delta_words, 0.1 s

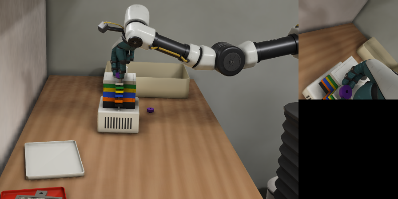R -79 414 1597, 0 100 0, -36 -1 93, 24, tips 14 26 124, 25 65 126, 6 66 125, -10 40 60, -22 39 54. Base. Camera 623, 1 30 95, 100 -5 0

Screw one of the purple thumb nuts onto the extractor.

R right 0 ccw 15 open 10t501496500i499507500m500505500r500501503l500500503 B500500500
